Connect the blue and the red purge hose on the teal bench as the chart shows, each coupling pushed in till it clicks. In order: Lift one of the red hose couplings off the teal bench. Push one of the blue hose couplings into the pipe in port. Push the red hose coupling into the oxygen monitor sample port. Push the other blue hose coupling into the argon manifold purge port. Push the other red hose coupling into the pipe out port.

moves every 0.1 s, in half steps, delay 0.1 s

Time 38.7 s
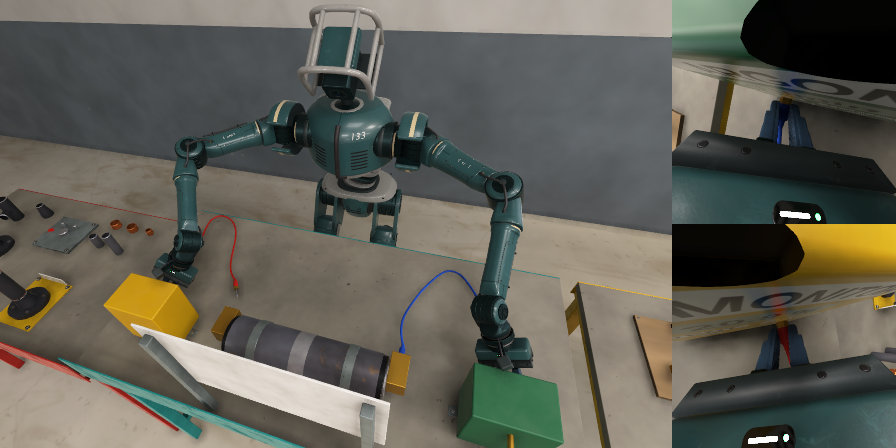C546 R348720390445578471417450525014e370649475 L589722319532578447417550524014e592650415

hold
hold
R500500503500500500518 L500500500500500500518
hold
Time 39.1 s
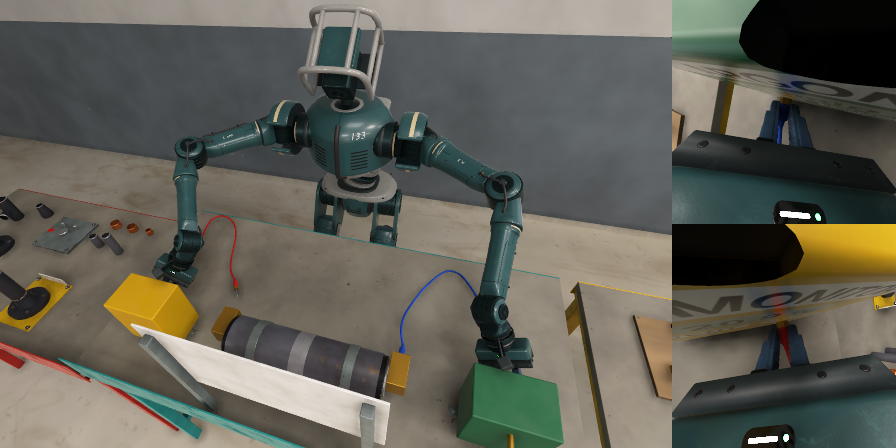C546 R348720390445578471417450525014e370649475 L589722319532578447417550524014e592650414

hold
hold
R502498501 L500500503
R508492506 L498496506499500502500
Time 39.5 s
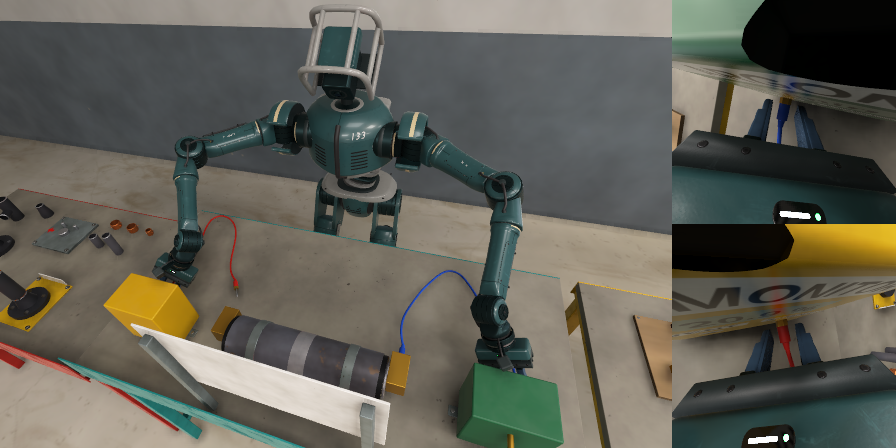C546 R348720390445578471417450525032e370649475 L589722319532578447417550524032e592650414

R516482515 L495488509499500504500
R532464518498496496500 L493480512501500506500
R548450517497490490500 L490472515502500507540
R559458519498484483500 L487466523504500508540
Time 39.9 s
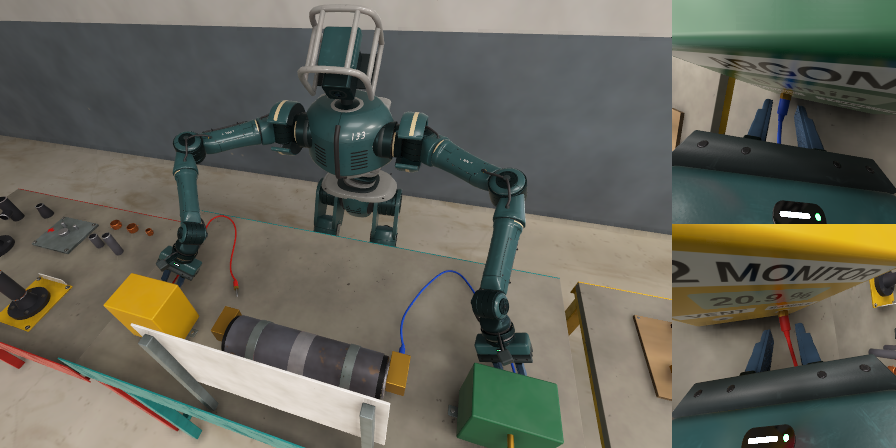C546 R354714393447579469415452523032e368647479 L588719321530579447415548524032e594648416

R568478518496478479500 L486458527503500510540
R573492517496476476500 L490456533503500512540
R574500516499476476500 L496456540503500512540
R576504514500476474500 L502458542504500511540
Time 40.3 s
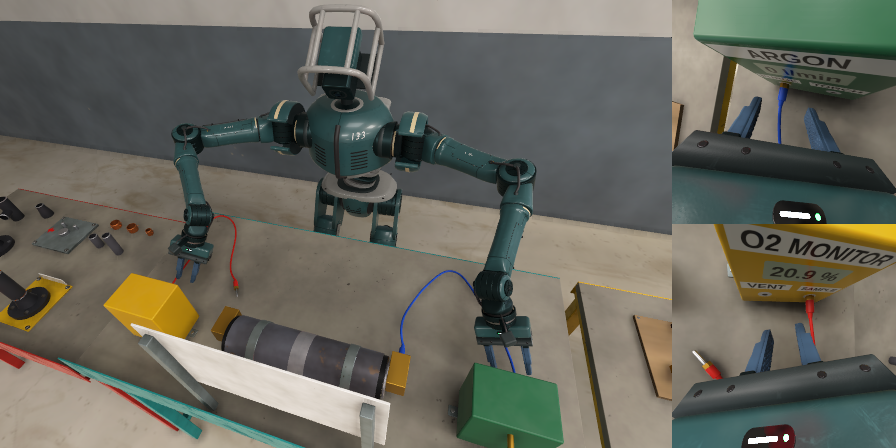C546 R371709398468586459405469507032e364644489 L585708329522583449411539525070e602645424

R574508516500476474500 L506460543504500511540
R573512517501476476500 L508464545506500512500
R572514516501476476500 L508466542504500511500
R570516515503476477500 L505470535503500510500
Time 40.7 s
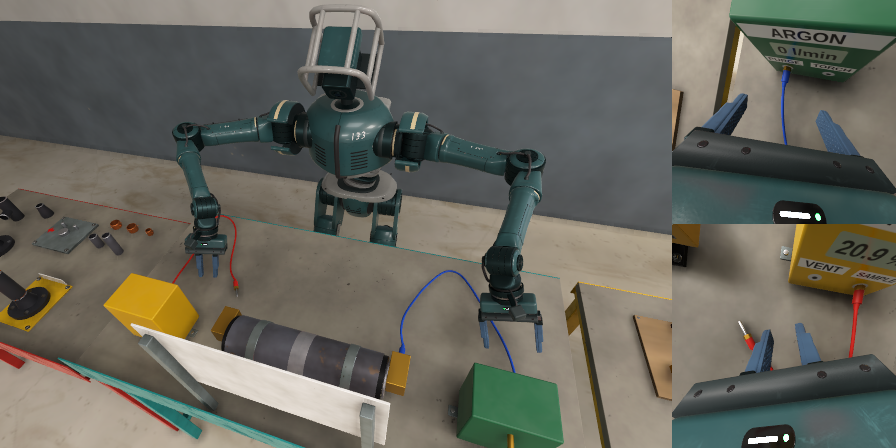C546 R385711401489589456402484492032e363646492 L586701337516586451409532526101e608644431

R563518514505478478500e500504500 L506476528502500507500
R545516510504484482500e500498500 L504484521503500505500
R531510506503488490500e501502496 L503490512502500504500
R518506504501494496500 L501494506
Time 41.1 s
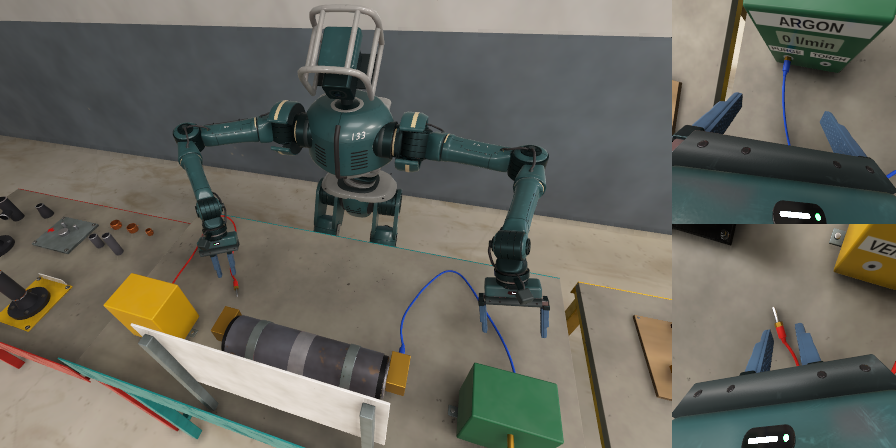C546 R397715403508591458403499477032e363647493 L587696343511587452407526526110e613645437

hold
hold
hold
hold
R498516499
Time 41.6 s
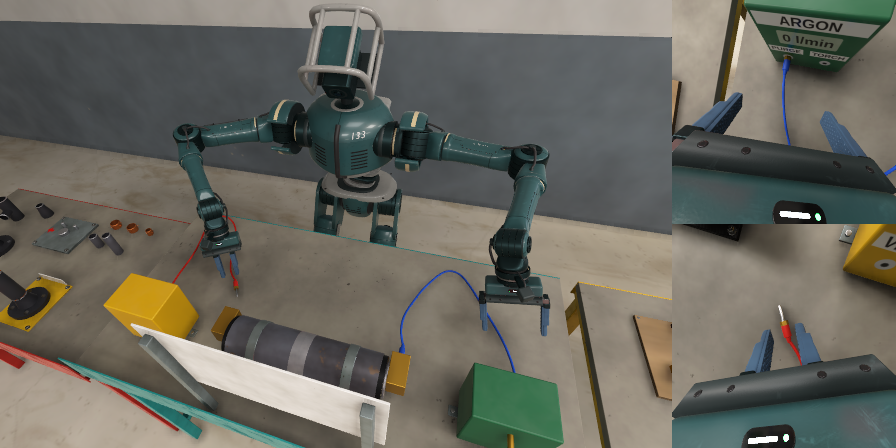C546 R398715404510591459403500475032e363647493 L587695344511587452407526526110e613645437

R500536497501500498500
R500554497
R501560498
R502548501
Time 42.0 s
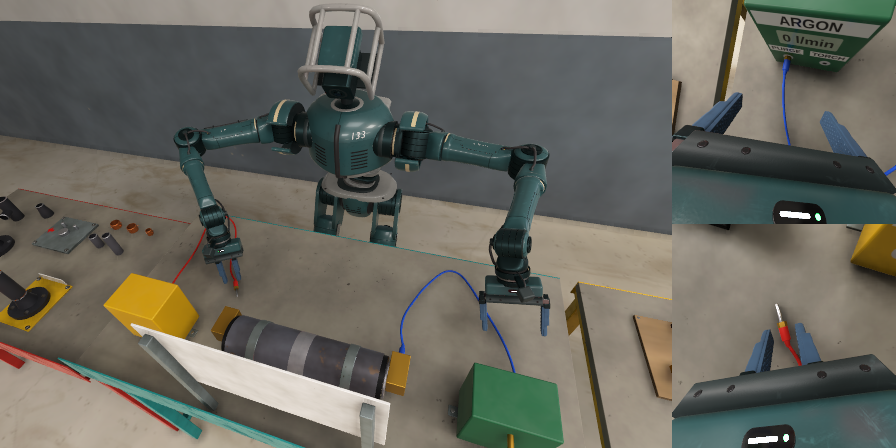C546 R398725403511591459403500475032e363651490 L587695343511587452407526526110e613645437

R500528500
R500512500
R500504500
hold
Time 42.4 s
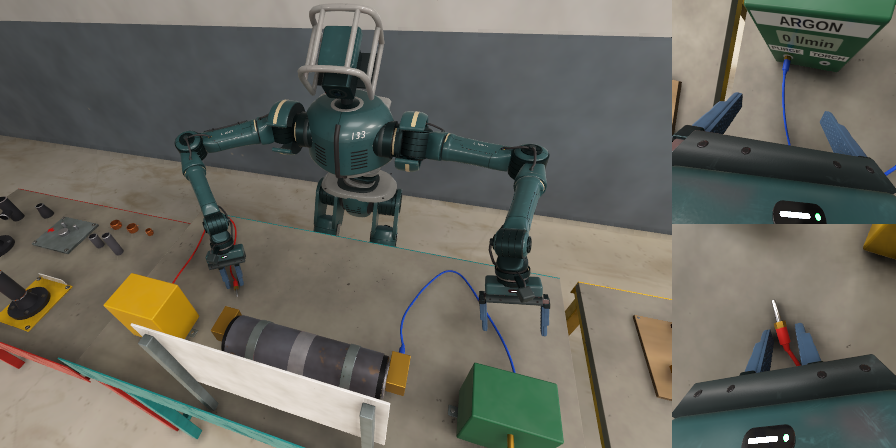C546 R398729403511591459403500475032e364652490 L587695343511587452407526526110e613645437

R500500500500500500468
hold
hold
hold
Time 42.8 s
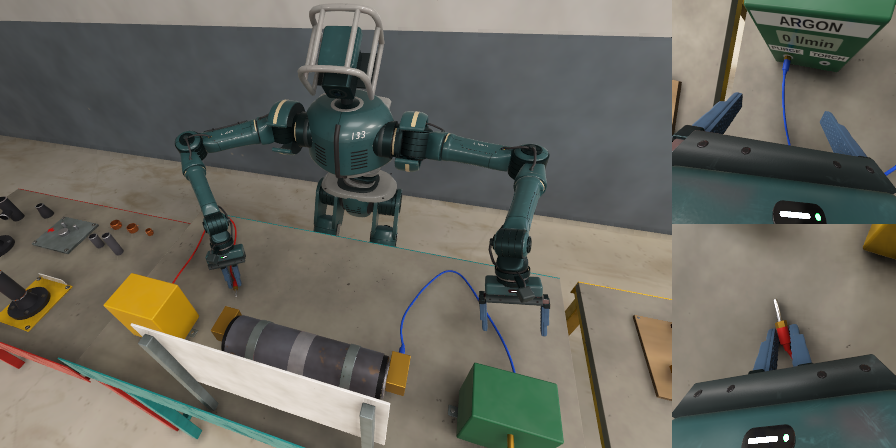C546 R398729403511591459403500475015e364652490 L587695343511587452407526526110e613645437

hold
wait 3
R501484498
R504466495
R509442492500502500500
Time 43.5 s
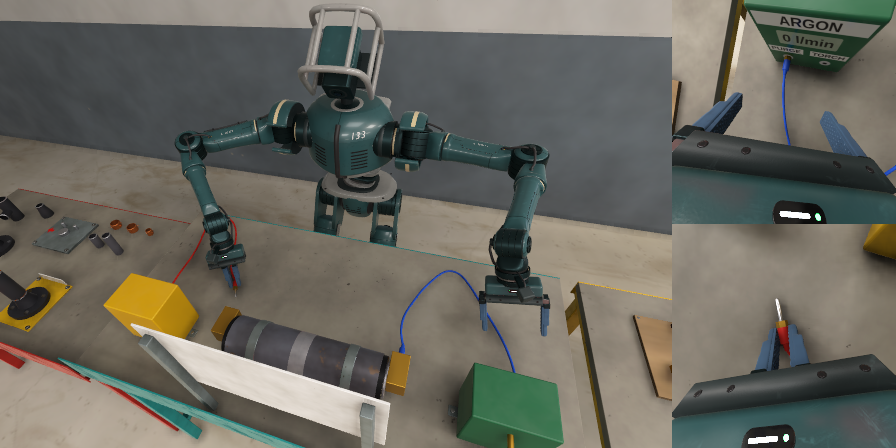C546 R398728403511591459403500475014e364652490 L587695343511587452407526526110e613645437

R514426488500506500500e502468497
R522416479500516500500
R530418472502524501500
R537430466502528501500
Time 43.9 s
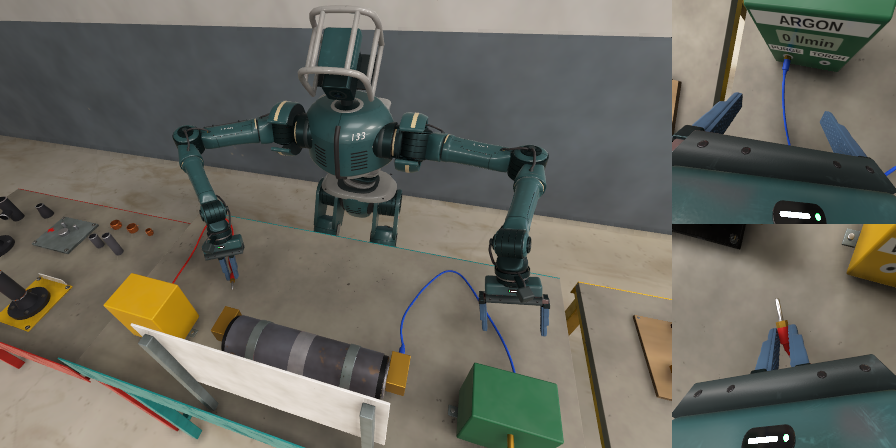C546 R402713400508591458402500481014e364646489 L587696344511587452407526526110e613646437

R544450461500532500500
R546482458500534500500
R548510456500534500500
R545532459500532500500
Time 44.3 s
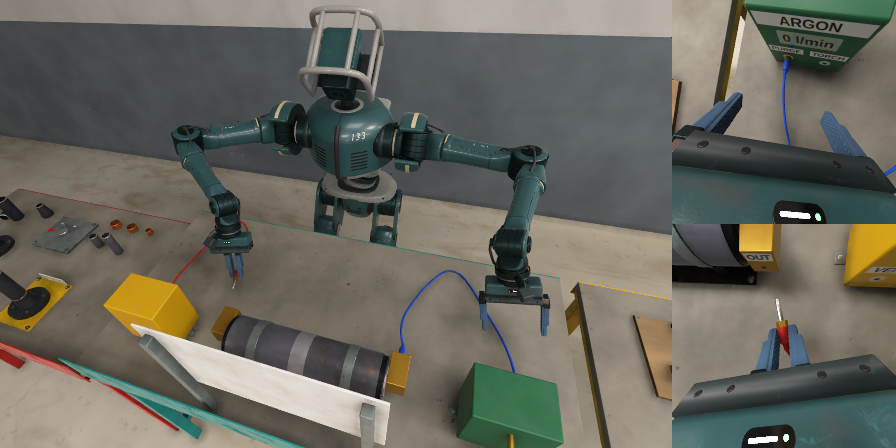C546 R411702392498591458400500505014e370640476 L587695343511587452407526526110e613646437

R540542463500528500500
R530538472500520500500
R519528482499512502500
R508514493499506502500
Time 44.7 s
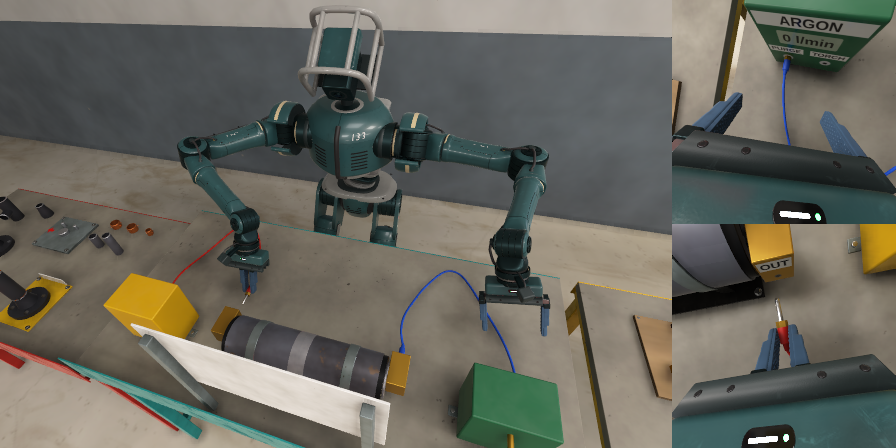C546 R420711384489591460404500526014e380643461 L587695343511587452407526526110e613646437

hold
hold
hold
hold
R489498494501500498500
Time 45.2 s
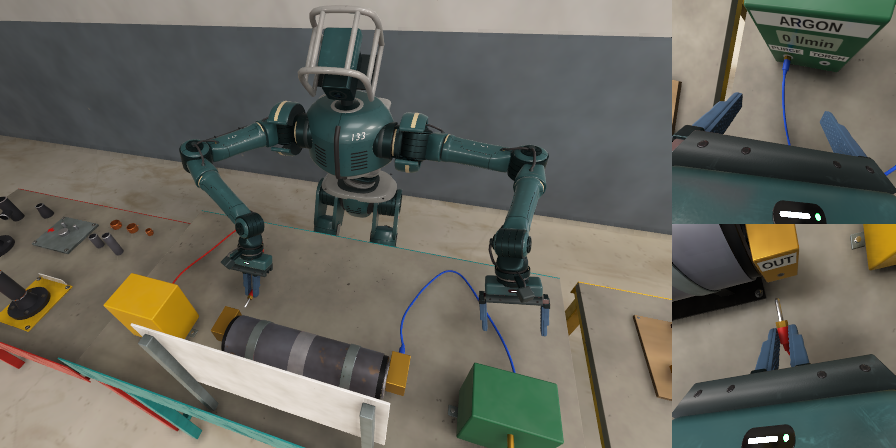C546 R420712383488591460404500528014e380643461 L587695343511587452407526526110e613646437

R480498487
R479498481
R485500478
R491500480
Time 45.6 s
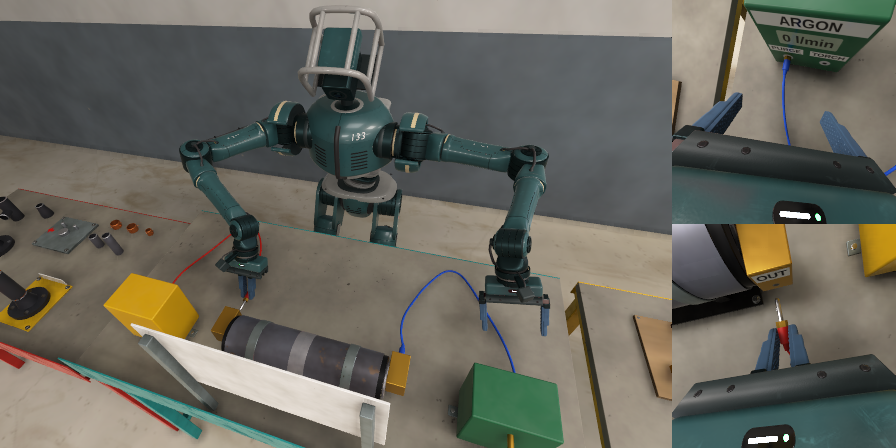C546 R417711380489591460404500528014e380644461 L587695343511587452407526526110e613646437

R494500485
R497498488
R497498488
hold
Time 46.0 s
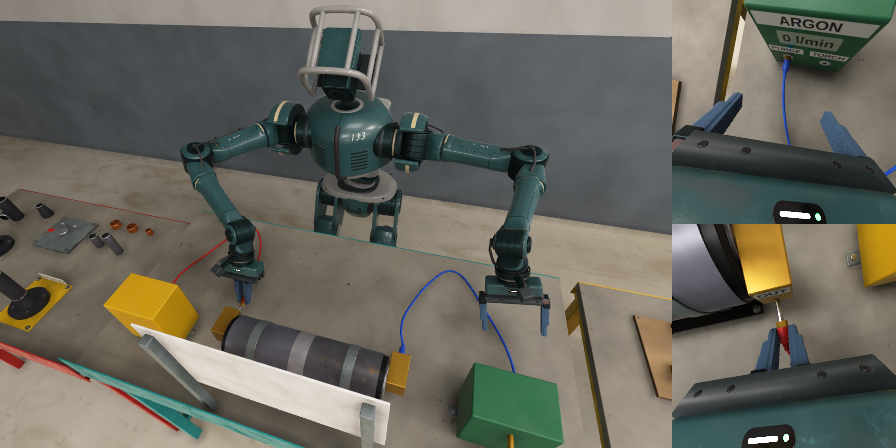C546 R416711377489591460404500528014e381644459 L587695343511587452407526526110e613646437

hold
R500500500
hold
R498500499
R498500493
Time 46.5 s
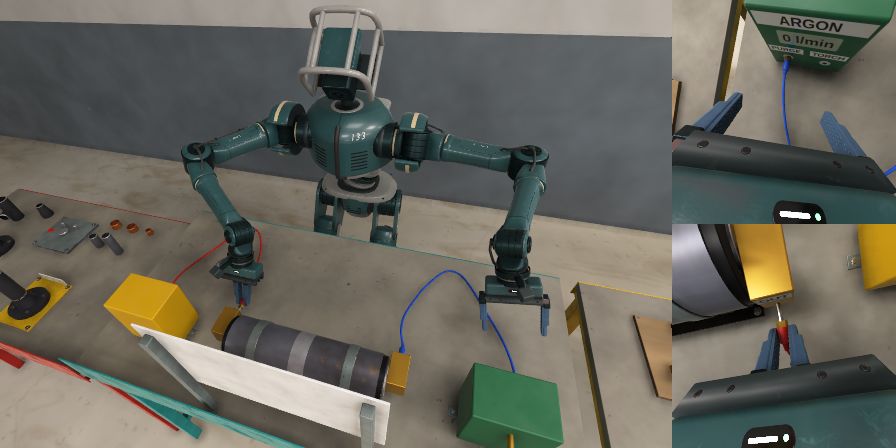C546 R415712376489591460404500528014e381645459 L587695343511587452407526526110e613646437

R496500486
R493500479
R491500475e512494489
R491500473e513496487
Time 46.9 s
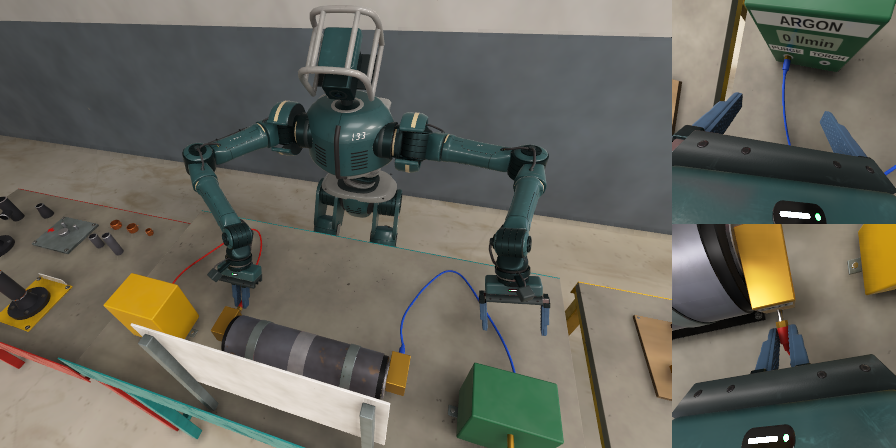C546 R415711373489591461404500528014e383645458 L587695344511587452407526526110e613646437

R491500473
R489500468
R490500471
R493500479
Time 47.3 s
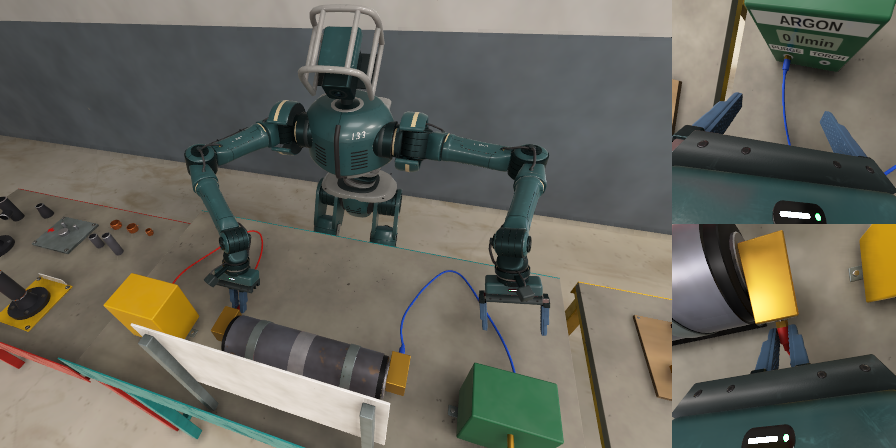C546 R414711370489592462404500528014e385645456 L587695344511587452407526526110e613646437

R494500482
hold
hold
R498500493
R500500503
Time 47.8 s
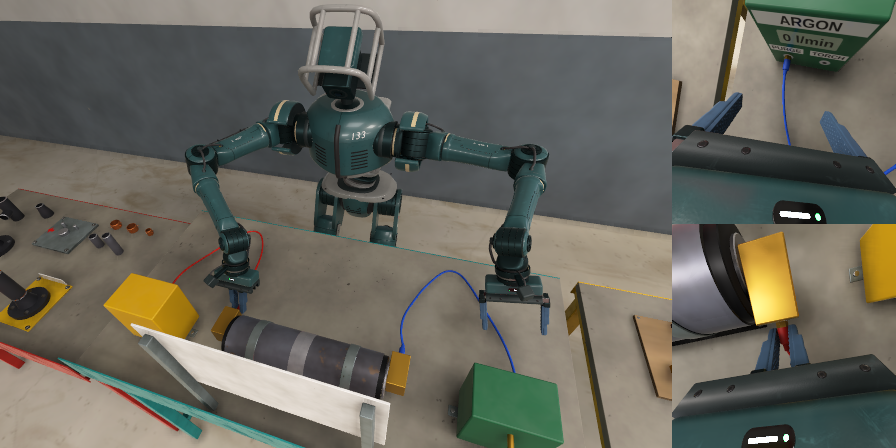C546 R414711370489592462404500528014e385645455 L587695344511587452407526526110e613646437

R501500506
hold
hold
R502498504
R500500500500500500500
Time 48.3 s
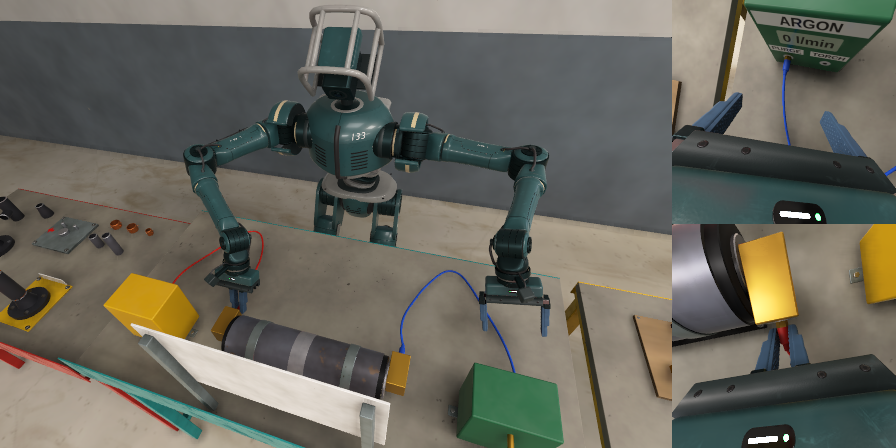C546 R414712370489591460404500528014e384645456 L587695343511587452407526526110e613646437

hold
hold
hold
R499500502500500500518
hold
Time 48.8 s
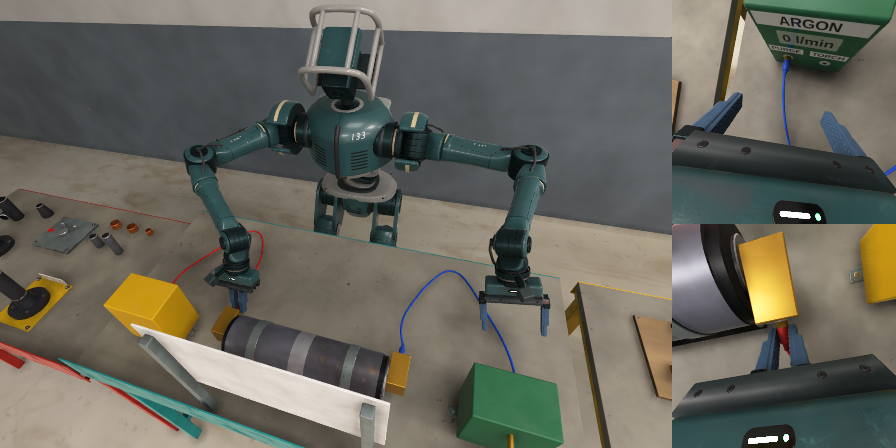C546 R414712370489591460404500528014e384645456 L587695343511587452407526526110e613646437

hold
hold
R502498501
R502488507
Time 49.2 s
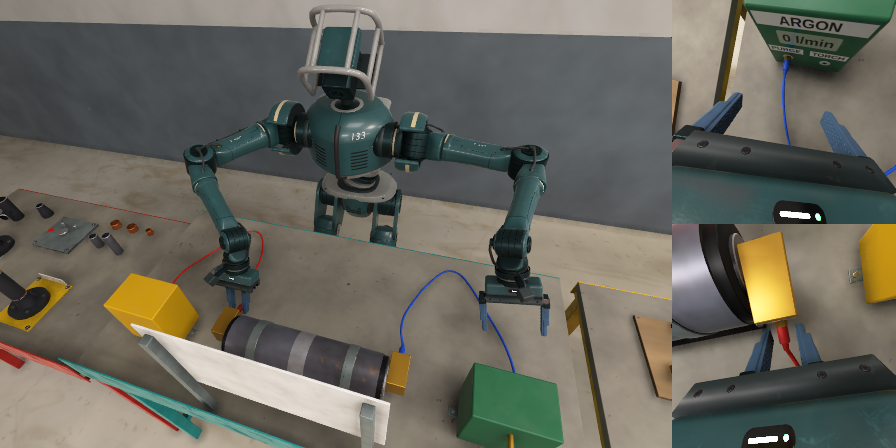C546 R413712371489591460404500528032e384645457 L587695343511587452407526526110e613646437

R503472512500502500540
R507452521500502500540
R509434530500500500540
R512428546500500500540
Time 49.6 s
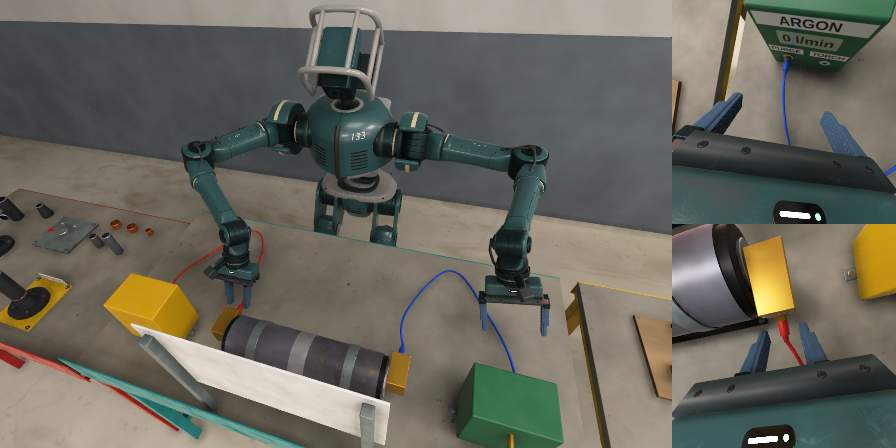C546 R414706373488591460404500529045e382642459 L587695343511587452407526526110e613646437

R520430559500500500540
R520438562502500501540
R518444561502500501538
R516458548
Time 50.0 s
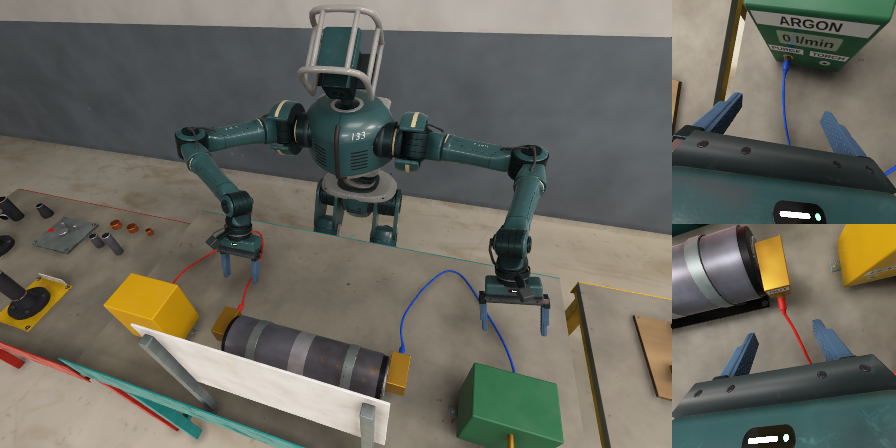C546 R418689387488591460404500528086e377632468 L587695344511587452407526526110e613646437

R508474532501500498500
R505488517
hold
hold
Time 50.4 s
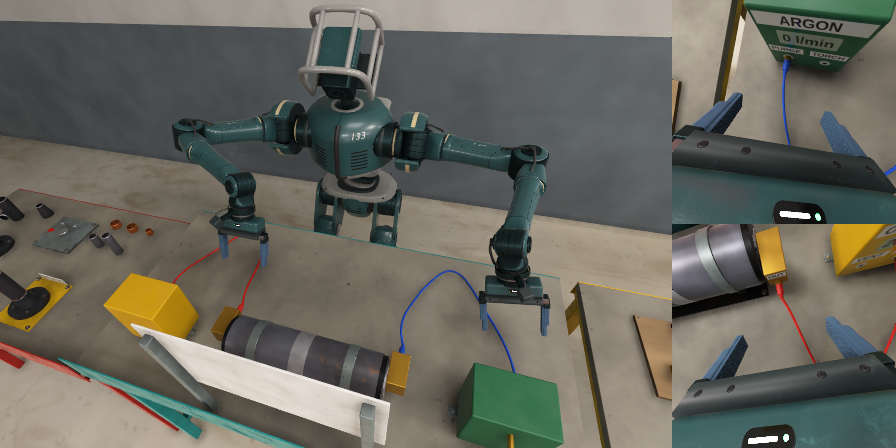C546 R420684393488591460404500528110e376631470 L587695344511587452407526526110e613646437

hold
hold
hold
R501500498
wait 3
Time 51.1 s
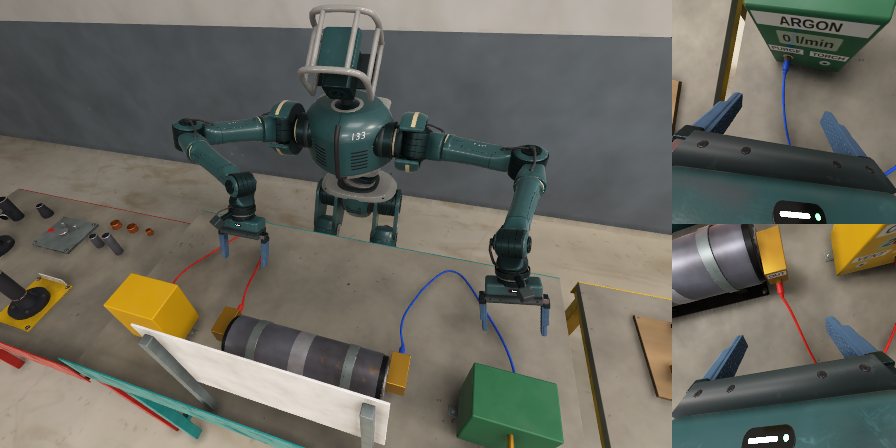C546 R420684393488591460404500528110e376631470 L587695343511587452407526526110e613646437

hold
hold
hold
hold
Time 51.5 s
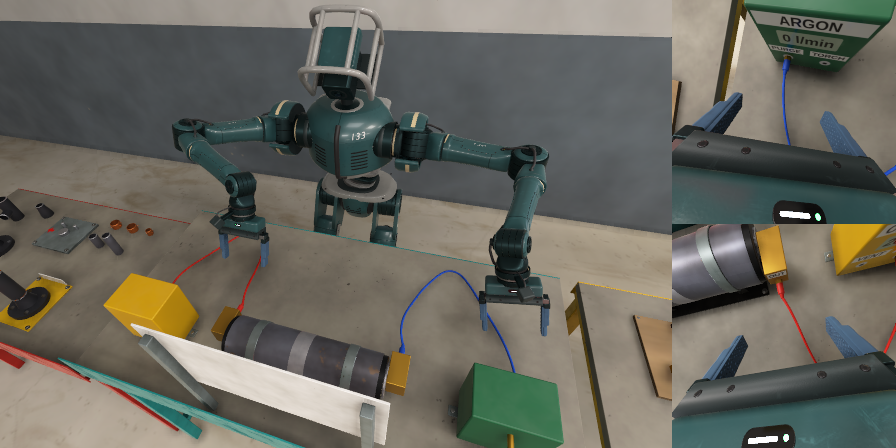C546 R420684393488591460404500528110e376631470 L587695343511587452407526526110e613646437

hold
hold
hold
hold
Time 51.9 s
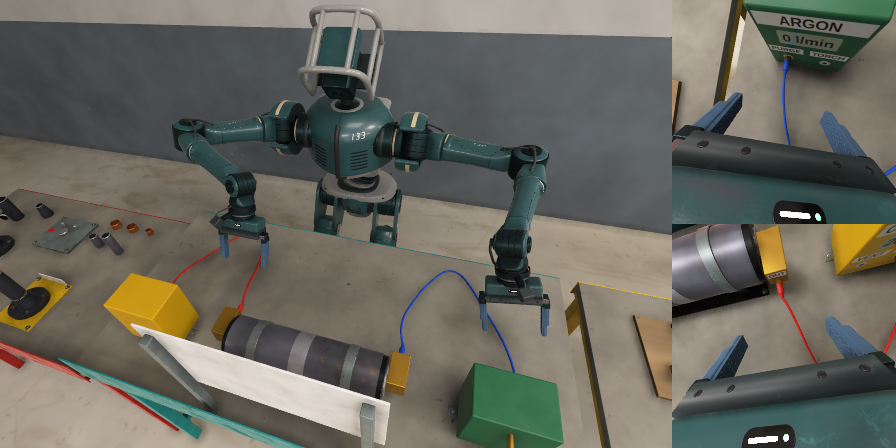C546 R420684393488591460404500528110e376631470 L587695343511587452407526526110e613646437

done
